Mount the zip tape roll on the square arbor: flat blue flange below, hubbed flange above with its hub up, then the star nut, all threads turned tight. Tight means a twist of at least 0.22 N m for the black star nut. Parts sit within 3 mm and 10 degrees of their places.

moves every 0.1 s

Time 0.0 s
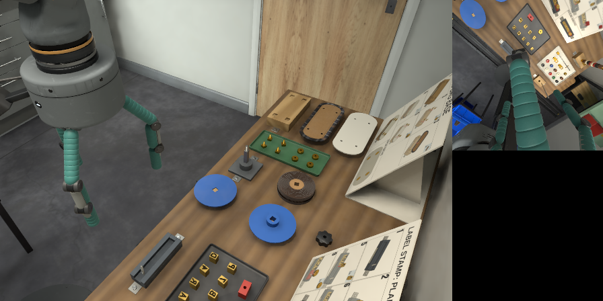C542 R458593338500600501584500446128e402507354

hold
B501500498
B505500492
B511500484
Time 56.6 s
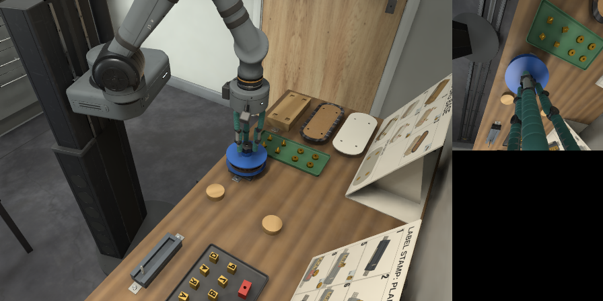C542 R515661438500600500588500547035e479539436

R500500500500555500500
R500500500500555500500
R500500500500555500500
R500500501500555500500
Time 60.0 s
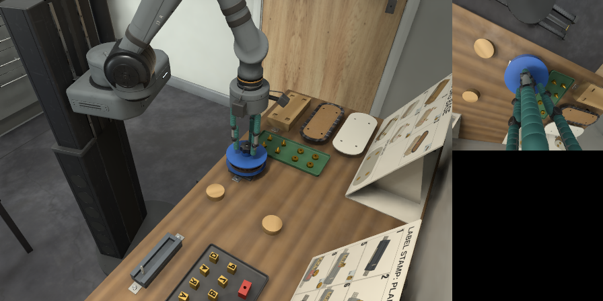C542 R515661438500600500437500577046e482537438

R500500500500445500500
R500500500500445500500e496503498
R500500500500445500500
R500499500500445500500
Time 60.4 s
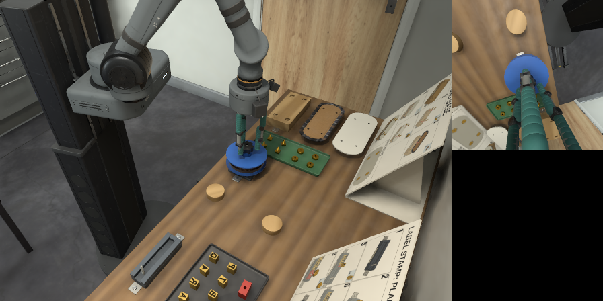C542 R514661438500600500400500504046e481538437

R501499500500445500500
R500500500500445501500
R500501500500445501500
R500500500500445500500
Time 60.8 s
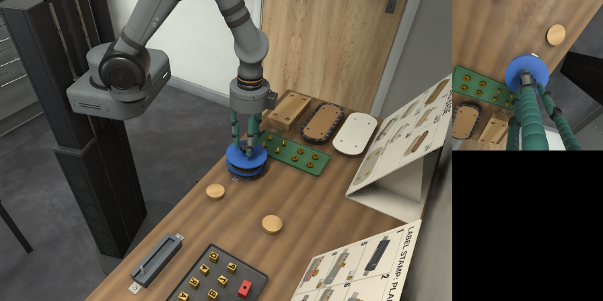C542 R515661438500600500430500429046e481538437

R500500500500446500500
R499500500500445501500
R500500500500445501500
R500500500500445500500
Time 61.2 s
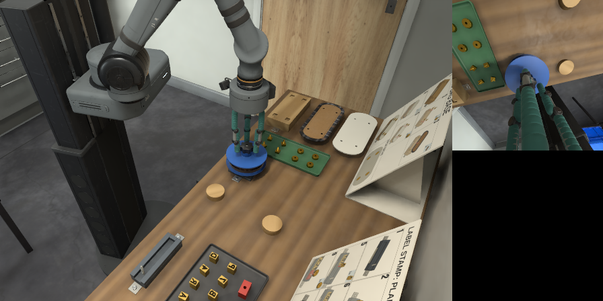C542 R515661438500600500505500400046e480538437

R500500500500445500500
R500500500500445501500
R500500500500445501500
R501500499500445500500
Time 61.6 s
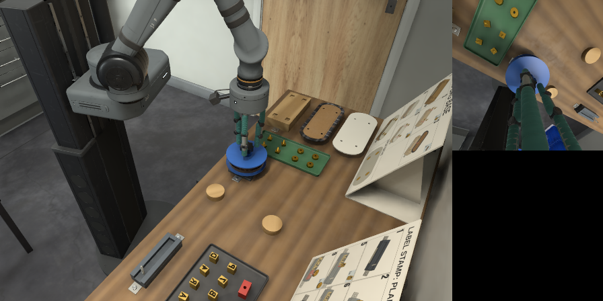C542 R514661438500600500578500437046e480538437

R500500499500445500500
R500500500500445501500
R500500500500445501500
R500500500500445500500
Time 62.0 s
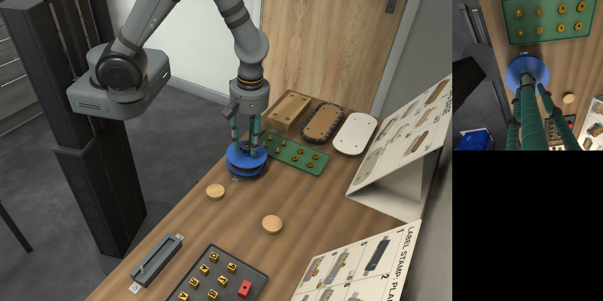C542 R515661438500600500599500516046e480539437

R500500500500446500500
R500500500500445500500e496503498
R500500500500448500479
R500500500500464500500
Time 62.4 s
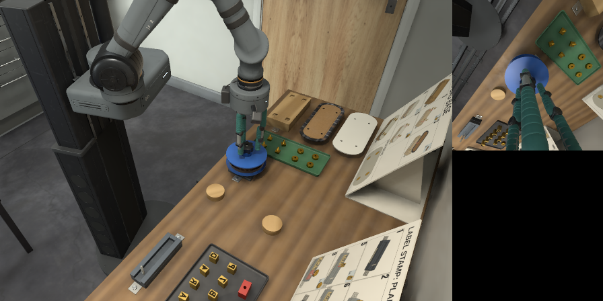C542 R515661438500600500556500583045e479539436

R500500500500483500500
R501500500500494500500
hold
hold
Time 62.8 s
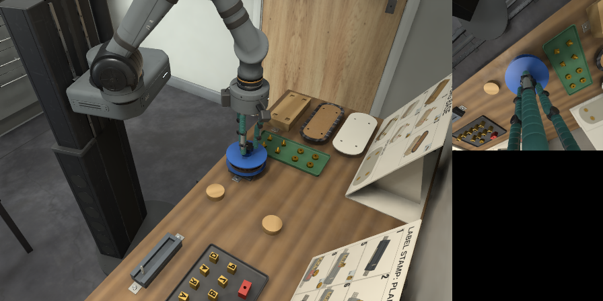C542 R514661438500600500542500591035e479539436

hold
hold
R500500500500522500500
R500500500500544500500
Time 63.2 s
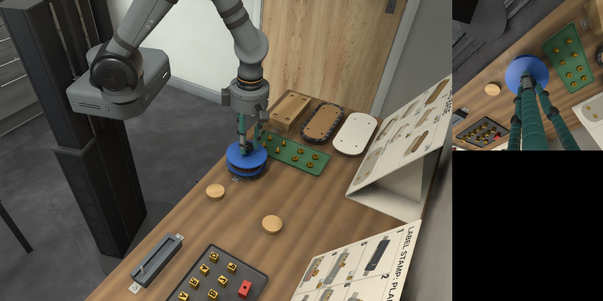C542 R514661438500600500553500585035e479539436

R500500500500552500500
R500500500500552500500
R500500500500552499500
R500500500500552499500
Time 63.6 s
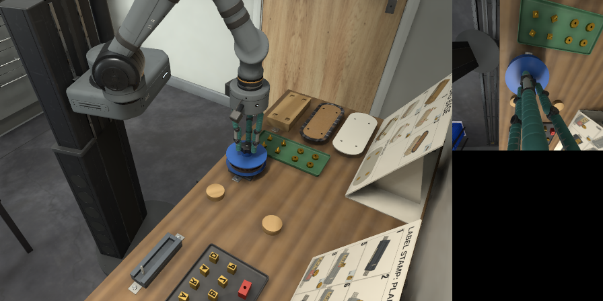C542 R515661438500600500598500522035e480539436

R500500500500552500500
R500500500500552500500
R500500500500553500500
R500500500499553500500
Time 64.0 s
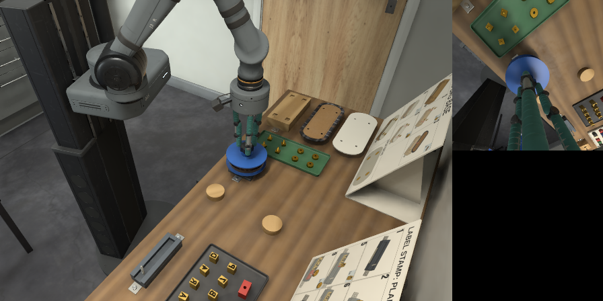C542 R515661438500600500584500446035e480539436

R500500500499552500500e498500501
R500500500500552500500
R499500500500552500500
R500500500499552500500
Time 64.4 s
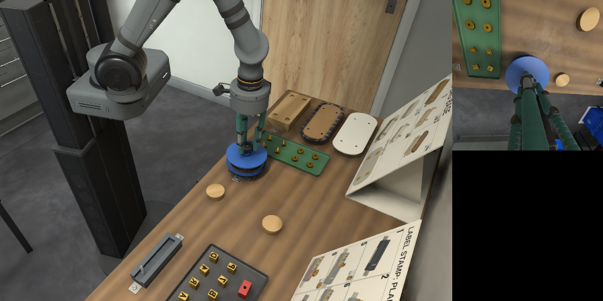C542 R515661437500600500520500402035e480539436

R500500501499552500500
R500500501500552500500
R500500501500552500500
R500500501500552500500
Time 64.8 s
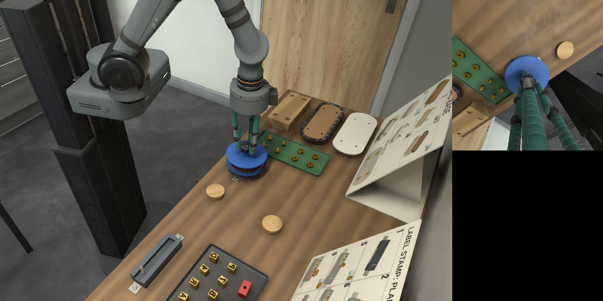C542 R515661437500600500444500417035e481538437

R500500501500552500500
R500500501500552500500e499500500
R500500501500552500500
R500500501500552500500
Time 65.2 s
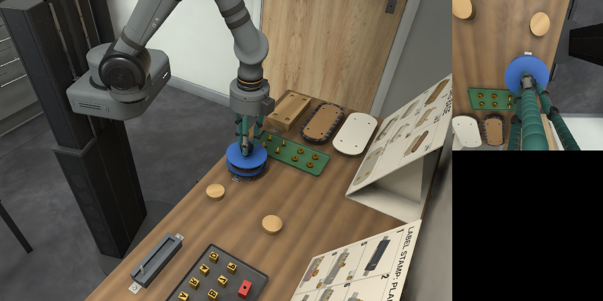C542 R515661437500600500402500481035e481538437

R500500501499552500500
R500500501499553500500
R500500501500553500500
R500500501500550500500
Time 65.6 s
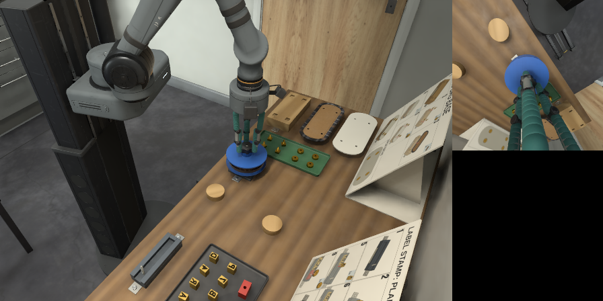C542 R514661437500600500418500557035e482538437

R500500501499543500500e500501501
R500500501499536500500
R500500501500527500500
R500500501500519500500
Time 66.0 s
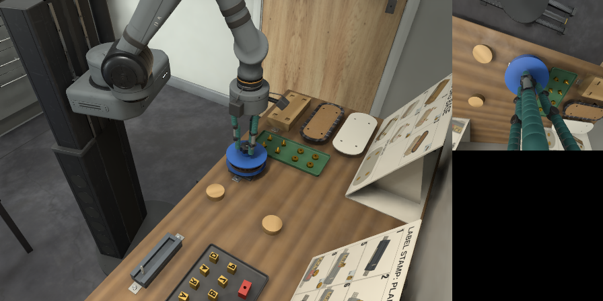C542 R514661437500600500458500591035e482538437

R500500501500512500500
hold
hold
R500500501500502500513
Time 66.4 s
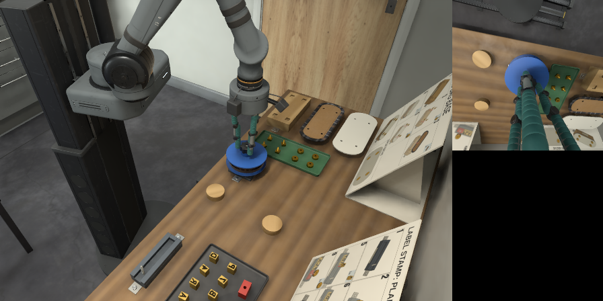C542 R514661437500600500466500594035e482537437

hold
hold
hold
hold
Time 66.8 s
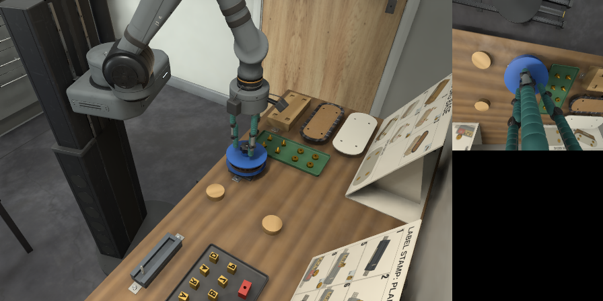C542 R514661438500600500467500595048e482537438

hold
R500498499500500500508
R500489500
R500479500500500500519
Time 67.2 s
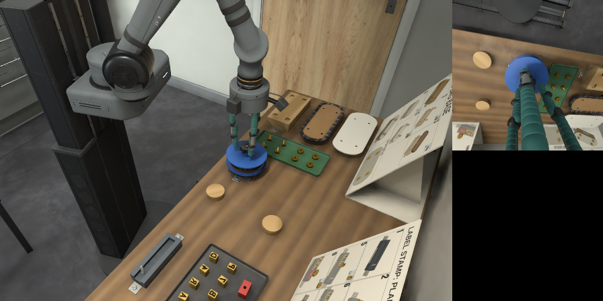C542 R515659438500600500468500595053e480536438

R500469500
R500464500500501500519
R500462500
R499463500500500501515
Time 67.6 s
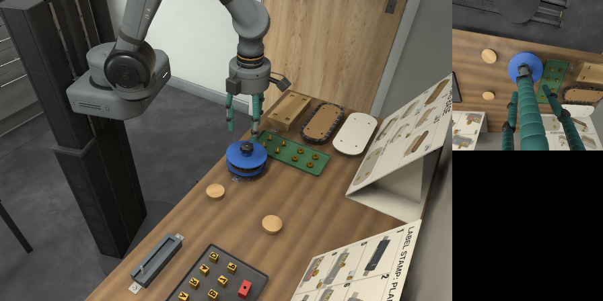C542 R515644438501600500468500595078e470530438

R499470500
R500478500
R500488500
hold
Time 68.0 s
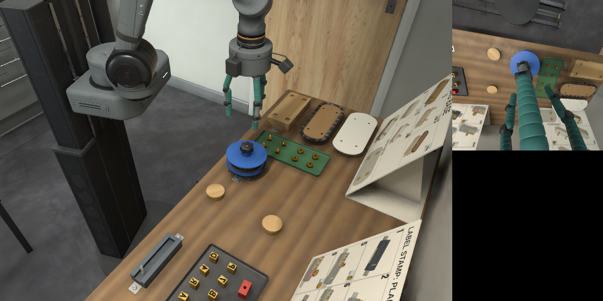C542 R514634438500600500468500595086e464528438

R500500500
hold
hold
hold
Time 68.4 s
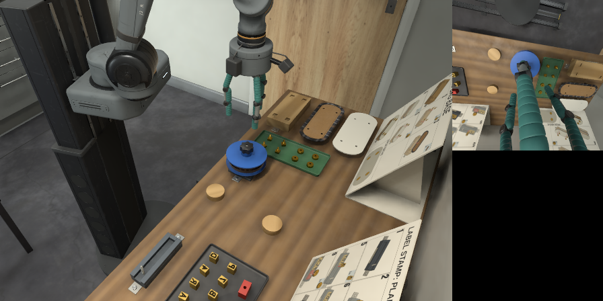C542 R514634438500600500468500595086e464528439

hold
hold
hold
hold
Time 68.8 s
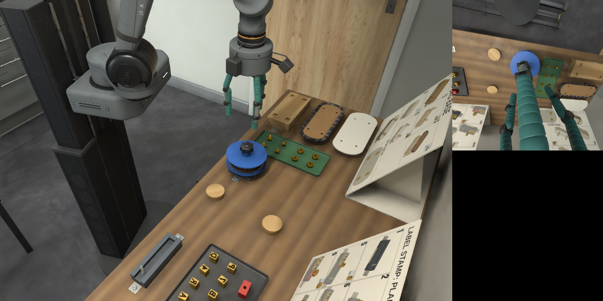C542 R514634438500600500468500595086e464528439

done
